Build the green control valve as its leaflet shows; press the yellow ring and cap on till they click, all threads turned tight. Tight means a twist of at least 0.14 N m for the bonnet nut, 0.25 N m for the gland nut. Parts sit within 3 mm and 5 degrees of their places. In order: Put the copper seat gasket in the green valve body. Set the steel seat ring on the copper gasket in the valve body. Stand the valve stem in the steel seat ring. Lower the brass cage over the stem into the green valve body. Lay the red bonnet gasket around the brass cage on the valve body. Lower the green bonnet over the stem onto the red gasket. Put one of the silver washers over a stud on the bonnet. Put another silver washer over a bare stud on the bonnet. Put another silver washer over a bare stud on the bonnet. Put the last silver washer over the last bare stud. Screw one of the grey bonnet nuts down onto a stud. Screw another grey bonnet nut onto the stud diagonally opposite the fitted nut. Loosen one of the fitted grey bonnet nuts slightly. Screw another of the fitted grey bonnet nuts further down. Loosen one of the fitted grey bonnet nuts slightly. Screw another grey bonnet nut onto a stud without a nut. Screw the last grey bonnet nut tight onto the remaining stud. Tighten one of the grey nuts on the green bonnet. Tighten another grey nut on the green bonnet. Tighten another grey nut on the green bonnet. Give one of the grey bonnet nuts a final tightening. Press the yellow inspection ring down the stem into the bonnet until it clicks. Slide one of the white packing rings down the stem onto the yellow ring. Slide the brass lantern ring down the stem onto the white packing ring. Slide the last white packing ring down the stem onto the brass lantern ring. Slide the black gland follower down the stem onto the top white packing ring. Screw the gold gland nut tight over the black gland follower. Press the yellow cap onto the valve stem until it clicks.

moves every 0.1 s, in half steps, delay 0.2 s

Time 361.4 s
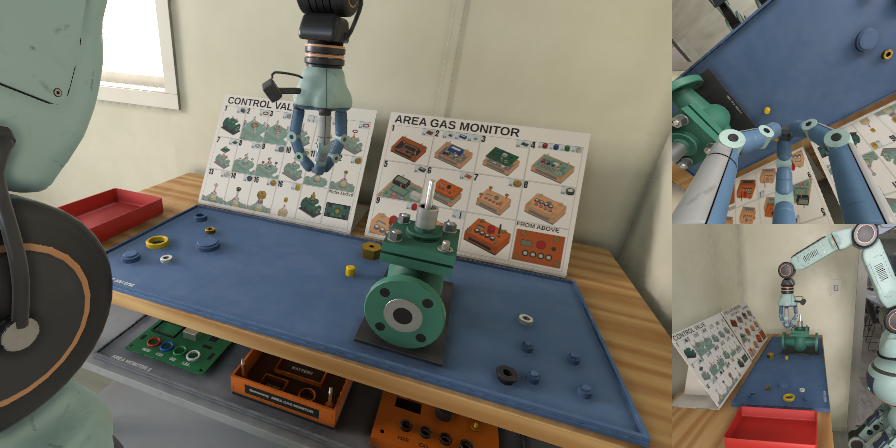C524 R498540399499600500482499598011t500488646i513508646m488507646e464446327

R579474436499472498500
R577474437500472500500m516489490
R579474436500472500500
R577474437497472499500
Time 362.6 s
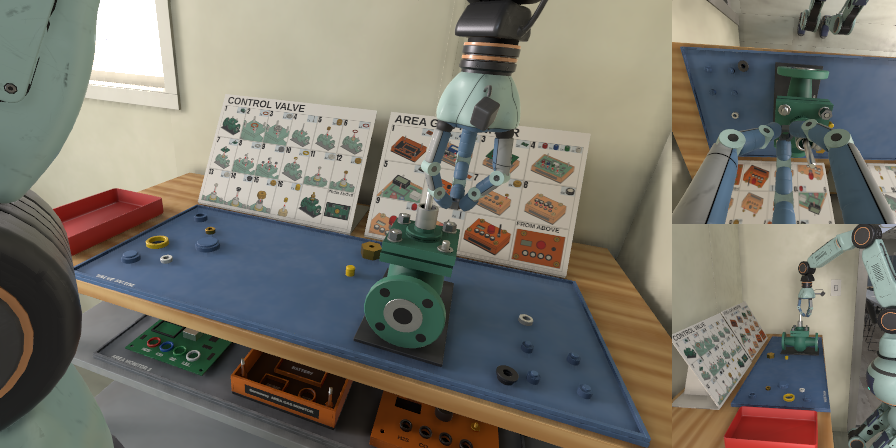C524 R542541363499600500430499571011t500488646i513508646m488507646e475445317

R497510499
hold
hold
hold
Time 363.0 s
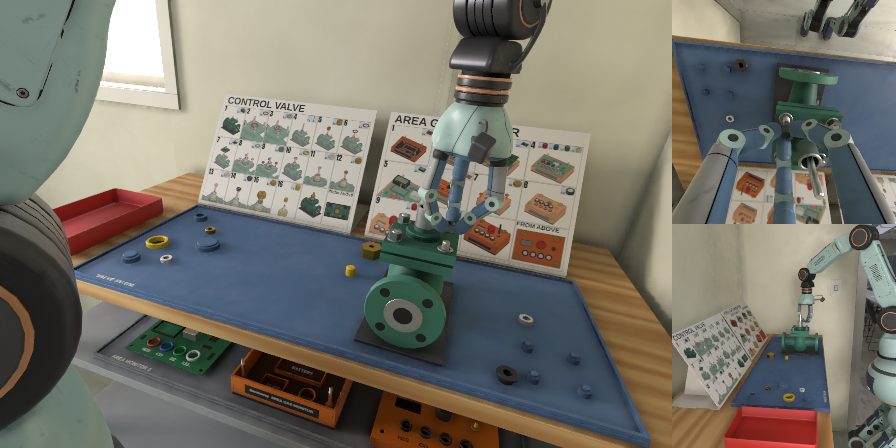C524 R542547363500600500427500569011t500488646i513508646m488507646e477446319

R500510500
R500520500
R500520500
R500516500
R500514500
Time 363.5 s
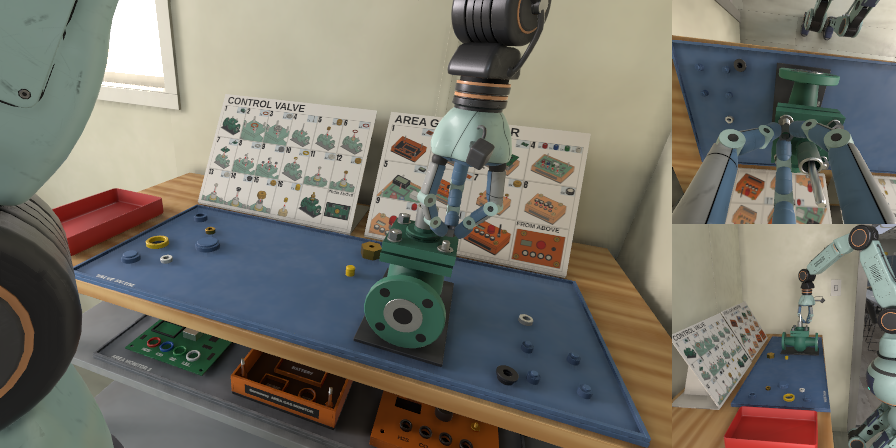C524 R542548363500600500428500569011t500488646i513508646m488507646e478446320

R500512500
hold
R500508500
Ri485491492
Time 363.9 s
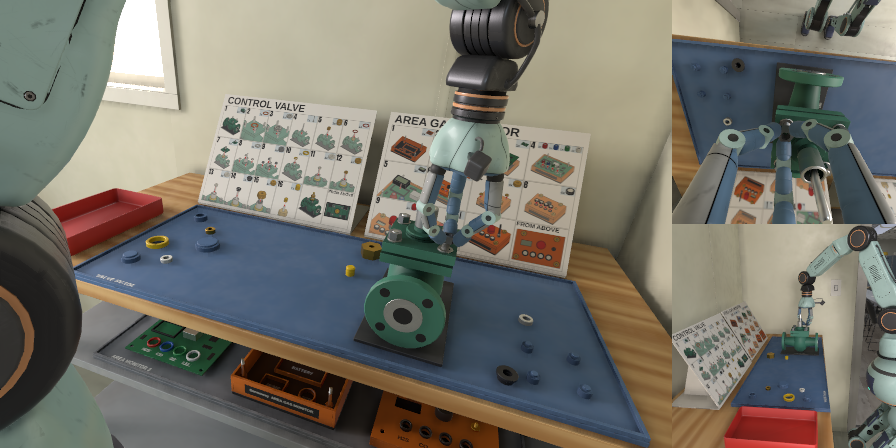C524 R542551363500600500427500569011t500488646i513508646m488506646e479447320

hold
hold
R498500501
R498488501
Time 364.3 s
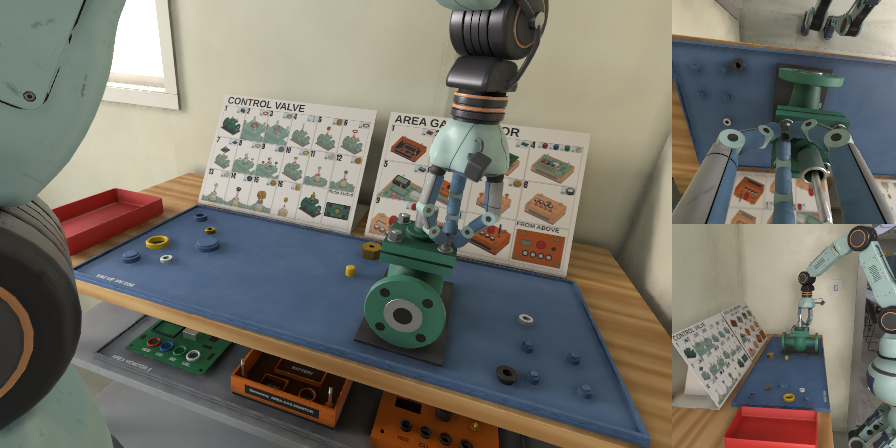C524 R542551363500600500427500569011t500488646i513507646m488506646e479447320

R500480500
R500474500
R500480500
hold
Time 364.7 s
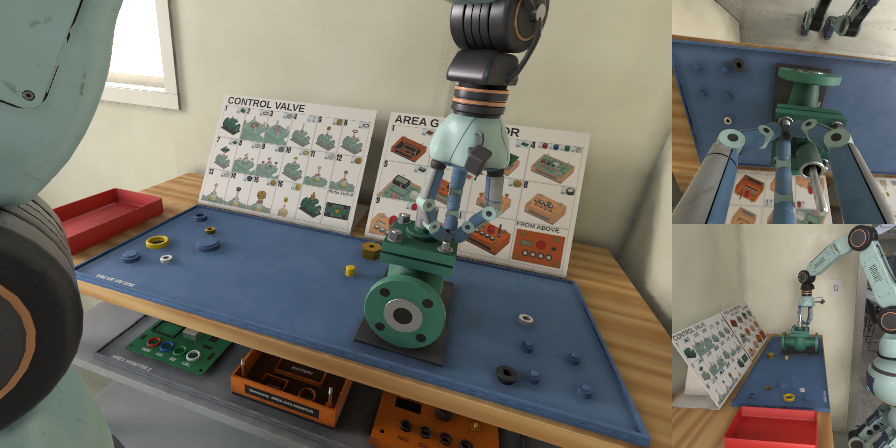C524 R542549363500600500428500569011t500488646i513508646m488506646e478446320

hold
hold
Rm517491489
hold
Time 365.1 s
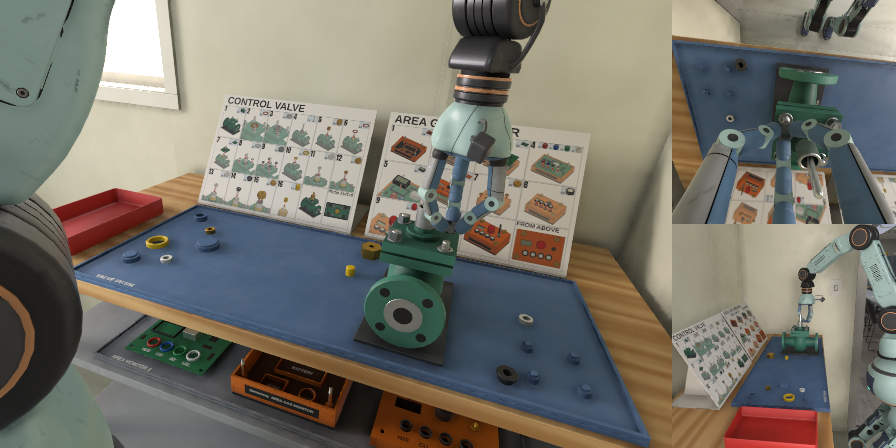C524 R542547363500600500428500569011t500488646i513508646m488506646e477446319

hold
R500510500
R500520500
R500520500
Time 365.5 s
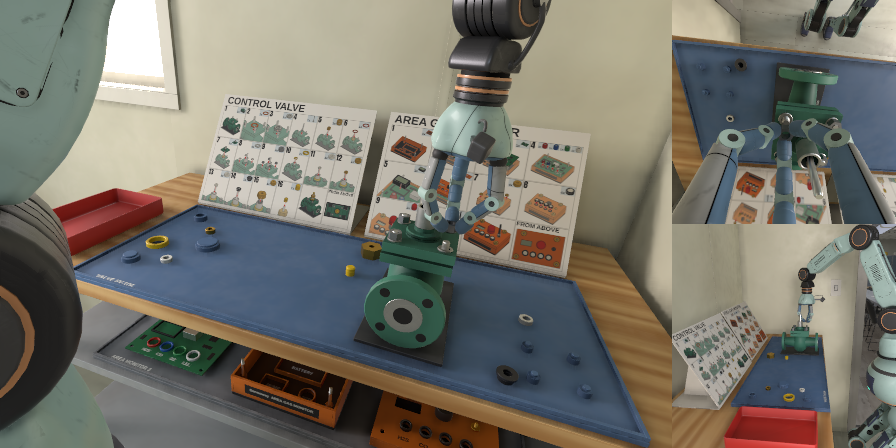C524 R542547363500600500428500569011t500488646i514507647m489507646e477446319

R500516500
R499514498
R499512498m515489490
R502508499
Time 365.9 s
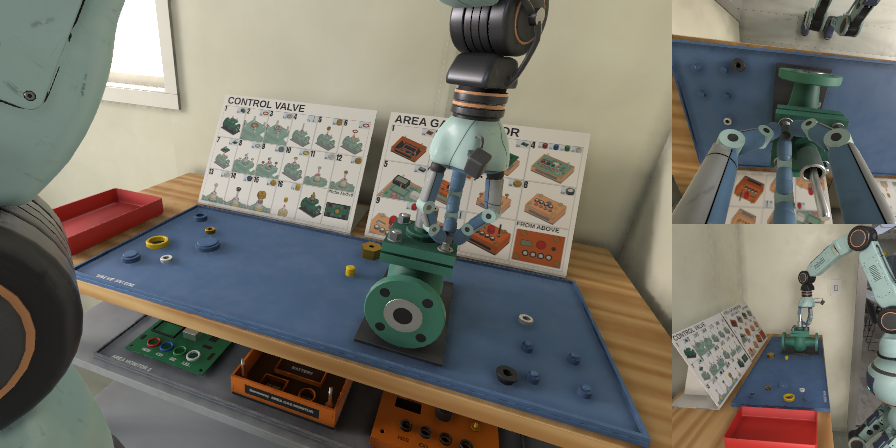C524 R542551363500600500427500569011t500488646i514507647m489507646e478447320

hold
hold
R503500501500506500500
R503500501500534500500t500512494m515489491
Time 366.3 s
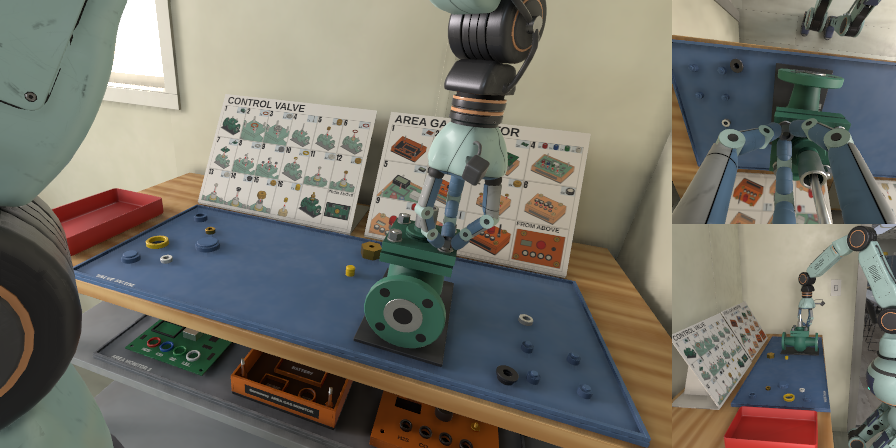C524 R542552363500600500427500569011t500488646i514507647m489507646e479447320

R503500501500562500500
R503500501500576500500i484493492m513490492
R503500501500580500500t500511495
R503500501500582500500
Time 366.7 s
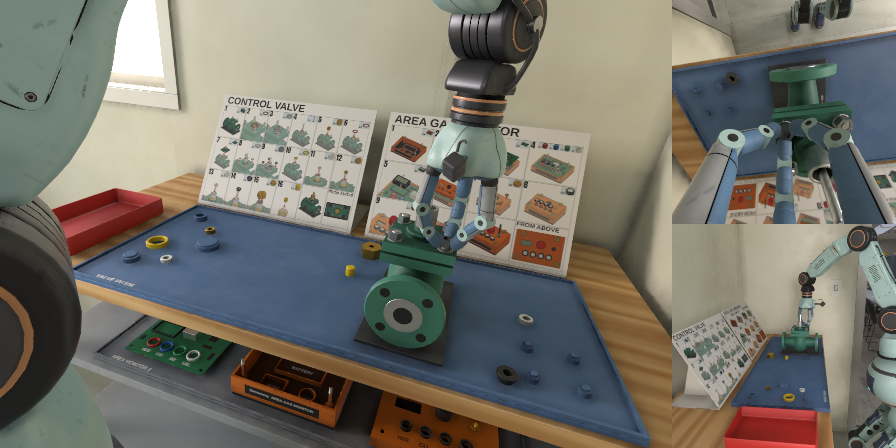C524 R542552363500600500452500588011t500488646i515507647m489507646e479447320

R503500501500576500500t500509496i488495494m509492494
R501500502500550500500t500503498i496498498m503497498
R499500503t500499500i501501500m499501500
R499500503500486500500t500498500i503502500m497502500
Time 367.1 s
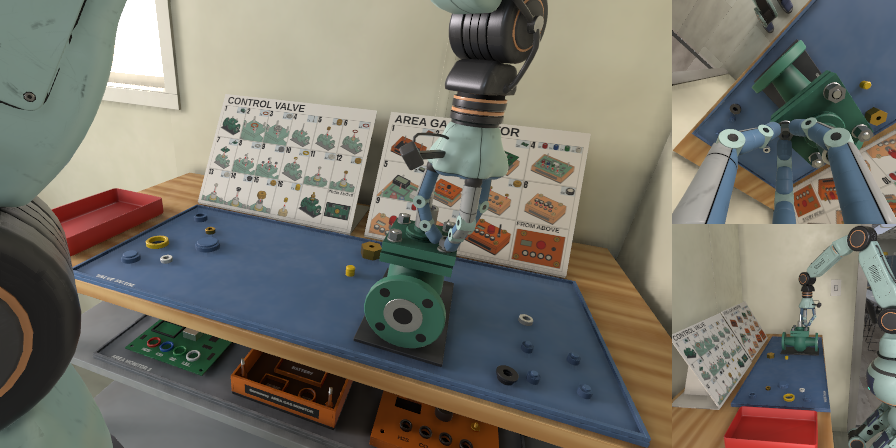C524 R542552362500600501507499600012t500487647i515506647m489507646e479447320

R499500503500456500500t500496500i504503500m496503500
R501500502500426500500t500491499i506505500m492504500
R500500500500406500500t500500499i494499499m503498500
R500500500500398500500t500501500i494499500m504497500
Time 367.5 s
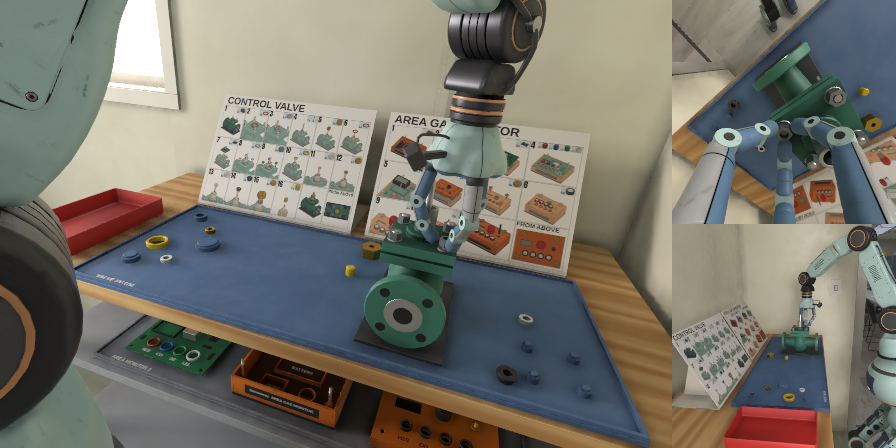C524 R541552363500600500487500599020t500483647i518508647m486509646e479447320

R500500500502400499500t500499500i495498500m504497500
R500500500502428499500t500501500i499499499m501499499
R500500500500464500500t500504498i495497497m504497497
R500500500500518500500t500509497i490494495m509495495
